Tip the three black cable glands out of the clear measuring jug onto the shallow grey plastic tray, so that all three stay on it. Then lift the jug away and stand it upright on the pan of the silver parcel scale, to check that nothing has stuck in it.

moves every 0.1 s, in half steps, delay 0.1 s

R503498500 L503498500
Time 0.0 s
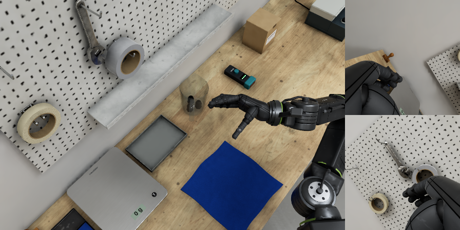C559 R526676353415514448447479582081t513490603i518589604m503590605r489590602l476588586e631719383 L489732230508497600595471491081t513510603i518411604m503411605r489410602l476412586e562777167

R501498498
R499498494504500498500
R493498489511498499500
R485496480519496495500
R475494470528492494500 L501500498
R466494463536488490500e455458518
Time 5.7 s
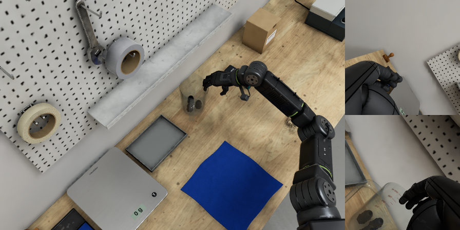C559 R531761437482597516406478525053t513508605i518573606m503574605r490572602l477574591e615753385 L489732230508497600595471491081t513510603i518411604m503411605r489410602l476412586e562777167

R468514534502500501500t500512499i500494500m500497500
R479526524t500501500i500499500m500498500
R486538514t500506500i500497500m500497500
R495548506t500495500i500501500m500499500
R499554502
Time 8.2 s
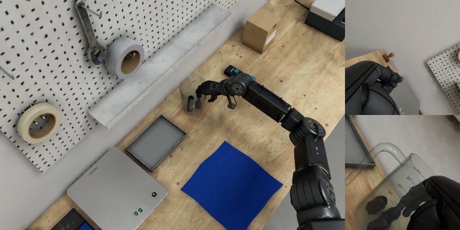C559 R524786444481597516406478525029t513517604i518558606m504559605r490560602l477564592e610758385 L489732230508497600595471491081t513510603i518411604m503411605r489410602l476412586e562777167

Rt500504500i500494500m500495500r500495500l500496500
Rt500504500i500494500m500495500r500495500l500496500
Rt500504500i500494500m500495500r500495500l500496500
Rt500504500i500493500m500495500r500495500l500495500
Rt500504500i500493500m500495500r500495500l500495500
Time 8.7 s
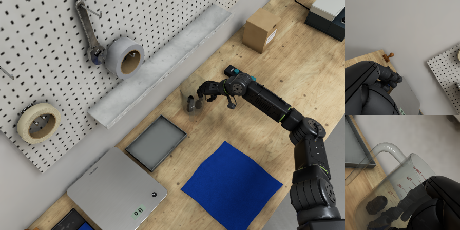C559 R524786444481597516406478525015t513523604i518550606m504552605r490552602l477558592e610758385 L489732230508497600595471491081t513510603i518411604m503411605r489410602l476412586e562777167

Rt500504500i500494499m500495500r500495500l500495500
Rt500505500m500494500r500494500l500495500
Rt499505500m500495500r500494500l500495500
Rt500506498i500497499m500499499r500492500l500499500
Rt501516493i499491496m500498497l500498500
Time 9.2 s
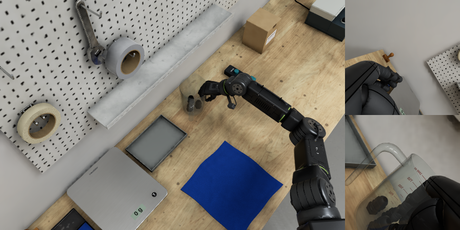C559 R524786444481597516406478525003t513528605i518542605m504544606r490544603l477550592e610758385 L489732230508497600595471491081t513510603i518411604m503411605r489410602l476412586e562777167

Rt503523489i499486493m500496496r501495498l500498499
Rt503524488i498486493r501494497
Rt502522490i499485493r501493497
Rt502520491i500485493r501495498
Rt501519492i498485493m500499500
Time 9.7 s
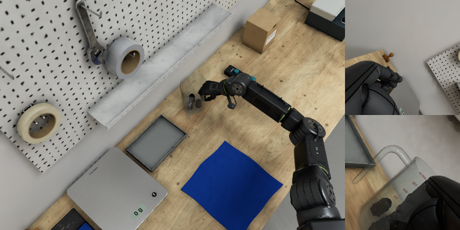C559 R524786444481597516406478525000t514531603i518542605m503541603r489541603l477547591e610758385 L489732230508497600595471491081t513510603i518411604m503411605r489410602l476412586e562777167

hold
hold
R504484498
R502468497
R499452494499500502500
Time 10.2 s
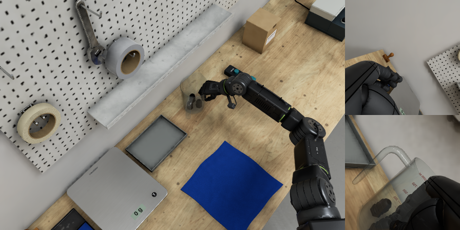C559 R525785444481597516406478525000t514530604i517541605m503541603r490540603l477547591e610758385 L489732230508497600595471491081t513510603i518411604m503411605r489410602l476412586e562777167

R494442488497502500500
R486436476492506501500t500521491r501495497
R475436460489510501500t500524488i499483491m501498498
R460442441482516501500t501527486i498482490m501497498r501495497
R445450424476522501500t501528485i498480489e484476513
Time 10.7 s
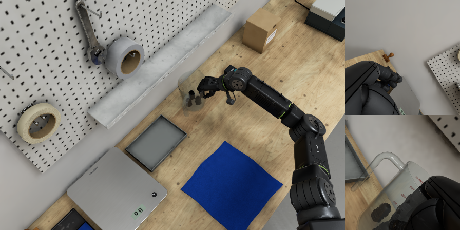C559 R522775440482598512407479529000t515531603i517541605m504540602r490539602l477547591e610755387 L489732230508497600595471491081t513510603i518411604m503411605r489410602l476412586e562777167

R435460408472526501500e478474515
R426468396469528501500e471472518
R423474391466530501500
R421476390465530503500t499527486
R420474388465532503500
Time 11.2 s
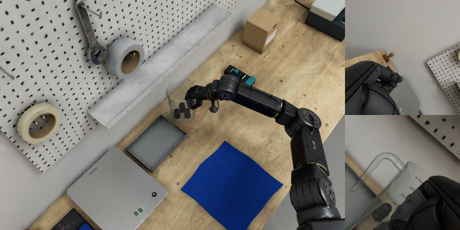C559 R508768421483598495414487549000t515532603i518542605m504540602r490539602l477548591e605750390 L489732230508497600595471491081t513510603i518411604m503411605r489410602l476412586e562777167

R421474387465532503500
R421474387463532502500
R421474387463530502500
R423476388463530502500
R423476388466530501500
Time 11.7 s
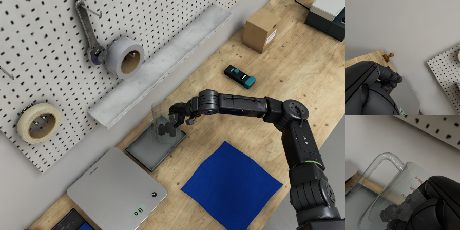C559 R491764399479595475426502568000t515532603i518542605m504540602r490539602l477547591e593742393 L489732230508497600595471491081t513510603i518411604m503411605r489410602l476412586e562777167

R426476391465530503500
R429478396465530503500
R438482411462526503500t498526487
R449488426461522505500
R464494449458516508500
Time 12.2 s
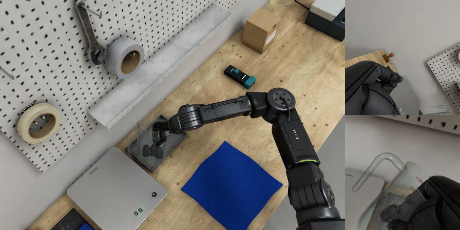C559 R476760378472586458441519578000t515532603i518542605m504540602r490539602l477547591e578726395 L488732230508497600595471491081t513510603i518411604m503411605r489410602l476412586e562777167

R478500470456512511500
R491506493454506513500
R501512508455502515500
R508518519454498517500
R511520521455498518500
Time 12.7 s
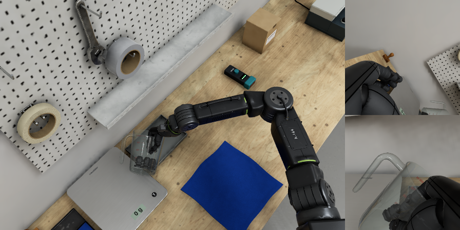C559 R472761373464568436443538573000t515532603i518542605m504540602r490539602l477547591e577724394 L489732230508497600595471491081t513510603i518411604m503411605r489410602l476412586e562777167

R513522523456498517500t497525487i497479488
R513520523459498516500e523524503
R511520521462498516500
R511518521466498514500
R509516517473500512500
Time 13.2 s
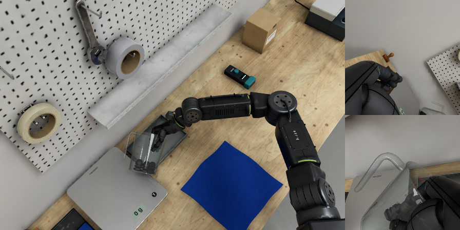C559 R474765377460543419437551559000t515532603i518542605m504540602r490539602l477547591e582731395 L489732230508497600595471491081t513510603i518411604m503411605r489410602l476412586e562777167

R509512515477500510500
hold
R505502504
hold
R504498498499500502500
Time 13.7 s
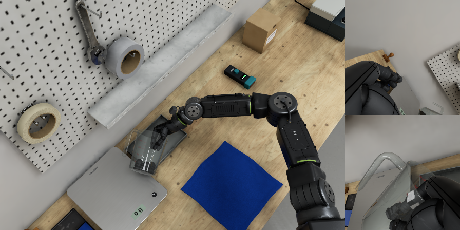C559 R474767380458531415435555552000t515532603i518542605m504540602r490539602l477547591e583733395 L489732230508497600595471491081t513510603i518411604m503411605r489410602l476412586e562777167

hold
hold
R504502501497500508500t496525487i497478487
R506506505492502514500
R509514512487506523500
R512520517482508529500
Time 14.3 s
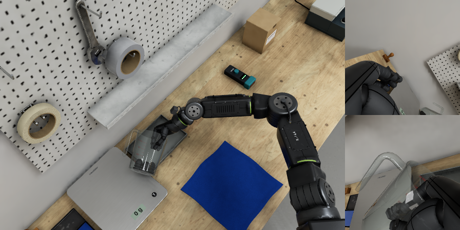C559 R475767380457528414433554551000t514531603i518542605m504540602r490539602l477547591e584734395 L489732230508497600595471491081t513510603i518411604m503411605r489410602l476412586e562777167

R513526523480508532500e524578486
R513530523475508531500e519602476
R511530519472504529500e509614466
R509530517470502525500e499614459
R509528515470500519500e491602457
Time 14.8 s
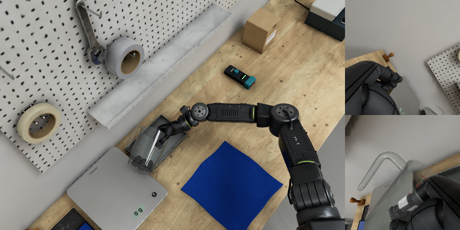C559 R476772385449506414426547547000t514531603i518542605m504540602r490538601l477547591e589749392 L489732230508497600595471491081t513510603i518411604m503411605r489410602l476412586e562777167

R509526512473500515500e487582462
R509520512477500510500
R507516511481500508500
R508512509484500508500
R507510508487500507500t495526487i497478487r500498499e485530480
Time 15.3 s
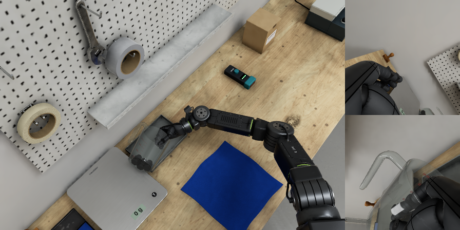C559 R478777388449486415421547539000t514531603i518542605m504539602r490538601l477547591e587764385 L489732230508497600595471491081t513510603i518411604m503411605r489410602l476412586e562777167

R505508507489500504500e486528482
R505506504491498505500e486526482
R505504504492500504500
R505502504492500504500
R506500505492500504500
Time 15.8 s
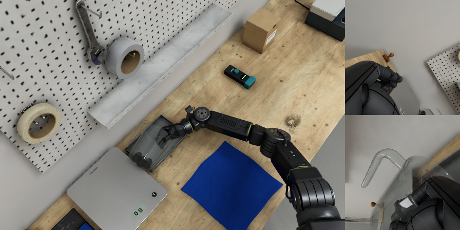C559 R478778390451478416419548535000t514530604i518541605m504539602r489538601l477547591e584769382 L489732230508497600595471491081t513510603i518411604m503411605r489410602l476412586e562777167

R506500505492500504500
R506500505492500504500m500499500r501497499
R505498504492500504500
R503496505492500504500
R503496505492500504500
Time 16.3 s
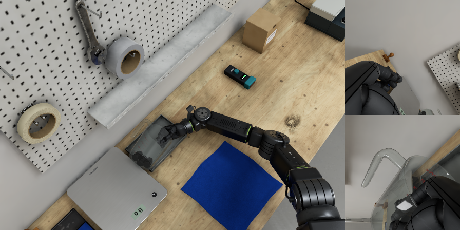C559 R479779392451472417418548532000t514530604i518541605m504539602r490538601l477547591e583771380 L489732230508497600595471491081t513510603i518411604m503411605r489410602l476412586e562777167

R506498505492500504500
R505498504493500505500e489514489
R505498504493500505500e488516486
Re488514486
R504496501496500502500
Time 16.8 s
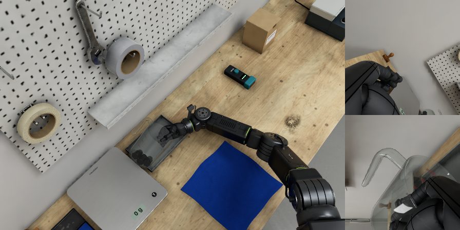C559 R479779393452467419417547530000t514530604i518541605m504539602r490538601l477547591e582773379 L489732230508497600595471491081t513510603i518411604m503411605r489410602l476412586e562777167

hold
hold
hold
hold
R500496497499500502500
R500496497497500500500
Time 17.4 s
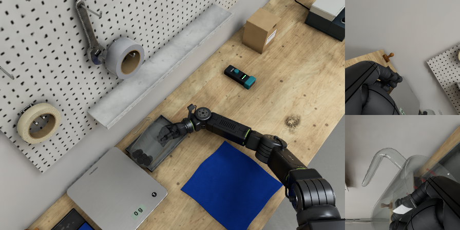C559 R480779393452465420417548529000t514530604i518541605m504539602r490538601l477547591e581773378 L489732230508497600595471491081t513510603i518411604m503411605r489410602l476412586e562777167

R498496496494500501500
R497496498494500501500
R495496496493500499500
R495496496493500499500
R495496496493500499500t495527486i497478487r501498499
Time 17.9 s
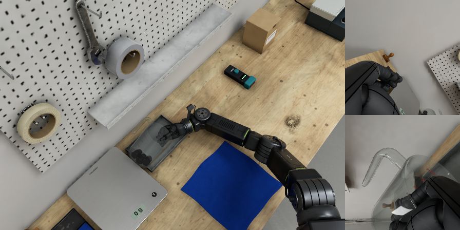C559 R479778393452463421417549527000t514530604i518541605m504539602r490538601l477547591e580774378 L489732230508497600595471491081t513510603i518411604m503411605r489410602l476412586e562777167

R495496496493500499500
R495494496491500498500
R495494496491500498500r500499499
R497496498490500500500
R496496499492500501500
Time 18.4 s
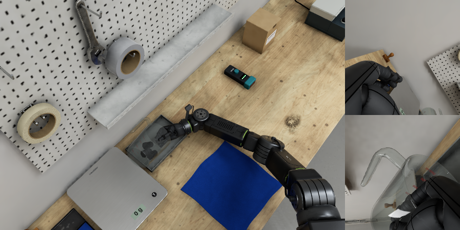C559 R477778393451459423418551524000t513530604i518540605m504539602r490538601l477547591e579774377 L489732230508497600595471491081t513510603i518411604m503411605r489410602l476412586e562777167

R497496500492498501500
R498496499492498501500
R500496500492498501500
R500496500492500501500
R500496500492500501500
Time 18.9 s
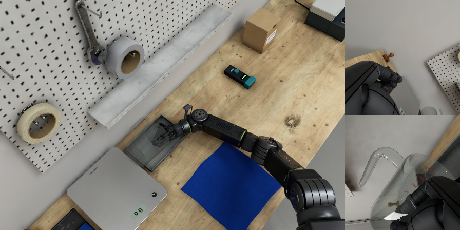C559 R476778394452454425417552521000t513530604i518540605m504539602r490539602l477547591e577774377 L489732230508497600595471491081t513510603i518411604m503411605r489410602l476412586e562777167

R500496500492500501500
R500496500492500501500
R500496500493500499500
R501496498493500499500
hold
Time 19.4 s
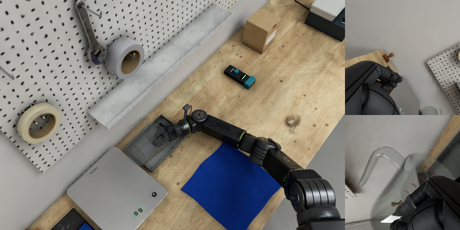C559 R476778394452450428417554518000t513530604i518540605m504539602r490539602l477547591e576775376 L489732230508497600595471491081t513510603i518411604m503411605r489410602l476412586e562777167

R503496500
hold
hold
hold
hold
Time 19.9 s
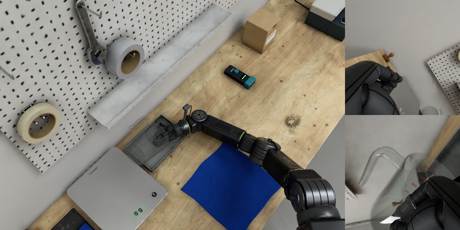C559 R476777394452449429418554516000t513530604i518540605m504539602r490539602l477547591e576775376 L489732230508497600595471491081t513510603i518411604m503411605r489410602l476412586e562777167

hold
R501496493
R497494488
R492490481e494512488
R490488477499500502500e494514485
R487484474t497527486i497478486e494514488
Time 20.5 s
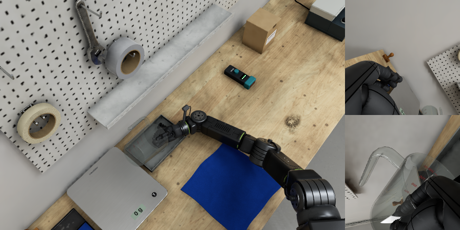C559 R475777393452449429418554516000t513530604i518540605m504539602r490539602l477547591e576775375 L489732230508497600595471491081t513510603i518411604m503411605r489410602l476412586e562777167

R487482474e496510492
R487478472
R488474473
R488470473
R490468477
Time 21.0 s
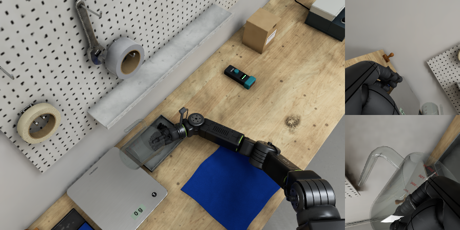C559 R472773388452448429417554516000t513529604i518539604m504539602r490539602l477547591e576777374 L489732230508497600595471491081t513510603i518411604m503411605r489410602l476412586e562777167

R492470481
R494474485
R496480489
hold
hold
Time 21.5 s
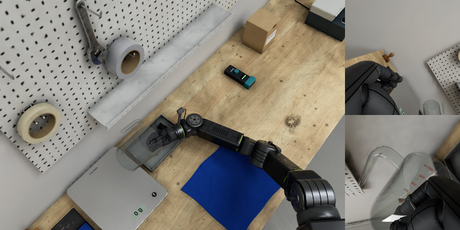C559 R470769385452448429417554516000t513529604i518539604m504539602r490539602l477547591e576777374 L489732230508497600595471491081t513510603i518411604m503411605r489410602l476412586e562777167

hold
hold
R499492494507498501500
R497488490517496501500
R494482485527494501500
R490478480534492502500
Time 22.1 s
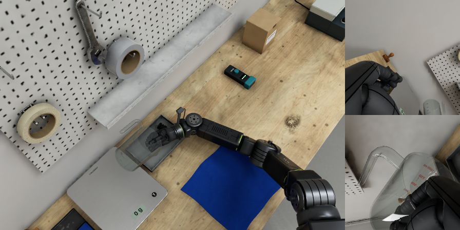C559 R469768384453450427417554517000t513529604i518539604m504539602r490539602l477547591e576776375 L489732230508497600595471491081t513510603i518411604m503411605r489410602l476412586e562777167

R487474477541492499500
R484470475546490500500t498528486i497479487m499500500r501498499
R484468472548490500500
R484468472550490501500
R484468472550490501500r500499500
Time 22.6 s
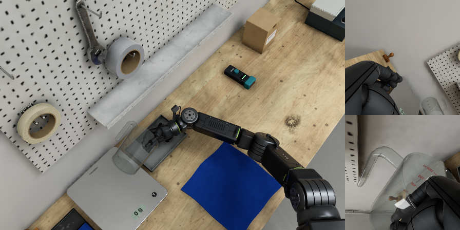C559 R467764380458472414416548526000t513529604i518540604m504539602r490539602l477547591e574770379 L489732230508497600595471491081t513510603i518411604m503411605r489410602l476412586e562777167

R484466472550490501500
R485466470550490501500
R485466470551490500500e483444525
R485470470553490501500e481444524
R485474470553490501500r500497499
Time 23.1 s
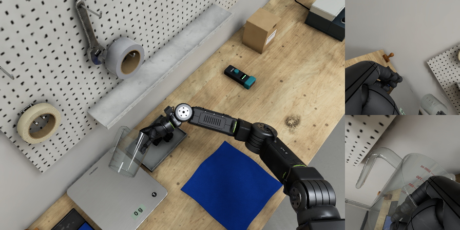C559 R463759374464503407414537535000t513530604i518540604m503540602r490540602l477548591e571761384 L489732230508497600595471491081t513510603i518411604m503411605r489410602l476412586e562777167

R484480469550490501500
R485482468550490501500
R485486468550490501500r501496498
R485486468550490501500
R485488468550490501500
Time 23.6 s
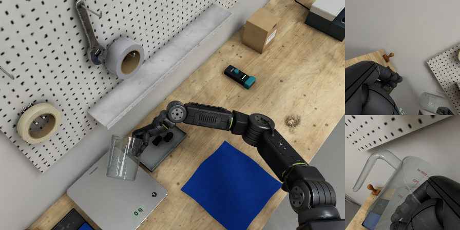C559 R459757368471536411411524539000t513530604i518540605m503540602r489540602l477547591e566752387 L489732230508497600595471491081t513510603i518411604m503411605r489410602l476412586e562777167

R485488468550490501500
R483488466550490501500
R483488466550490501500
R483488466550490501500
R484488465550490501500
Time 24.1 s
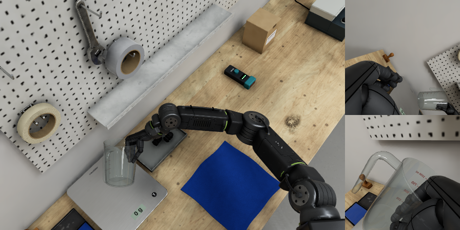C559 R456756362477564427408511538000t513530604i518540605m503540603r490540602l477547591e560747386 L489732230508497600595471491081t513510603i518411604m503411605r489410602l476412586e562777167

R484488465552488502500
R484490465552490502500
R483494464550490501500
R483500464550490501500t499527487
R484510462550490501500
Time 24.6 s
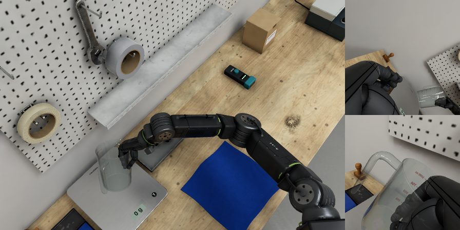C559 R452756356481585451406498533000t513530604i518540605m503540603r489540602l477548591e553746383 L489732230508497600595471491081t513510603i518411604m503411605r489410602l476412586e562777167

R486518463551490500500
R486528463550490501500
R486536463550490501500
R486538463547490502500
R486538466544490502500
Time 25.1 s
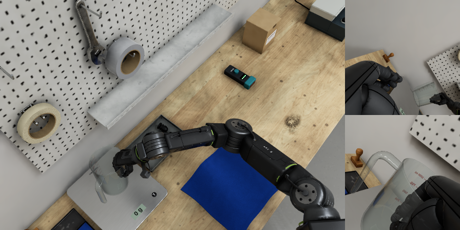C559 R449761350484597482404488524000t513530604i518540605m503540603r489540602l477548591e546747378 L489732230508497600595471491081t513510603i518411604m503411605r489410602l476412586e562777167

R489532471539492503500
R493526477532492502500
R497516485520496500500
hold
hold
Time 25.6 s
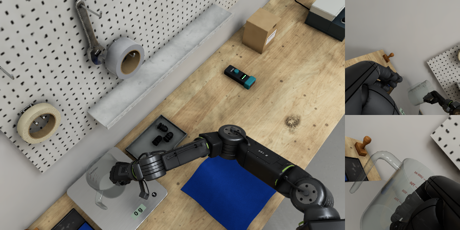C559 R446768346484598506403483514000t513530604i518540605m503540603r489540602l477548591e541749374 L489732230508497600595471491081t513510603i518411604m503411605r489410602l476412586e562777167

hold
R503498500502500501500
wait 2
R503502502496500502500
R503508502493500502500
R503516505489500504500
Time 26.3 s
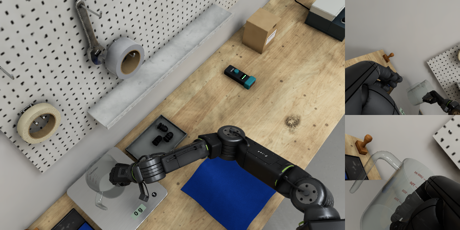C559 R446768346484598507403483514000t513530604i518540605m503540603r489540602l477548591e541749373 L489732230508497600595471491081t513510603i518411604m503411605r489410602l476412586e562777167

R505520507489500504500
R505522507491500505500
R505522504492500504500
R503518502
R503514500
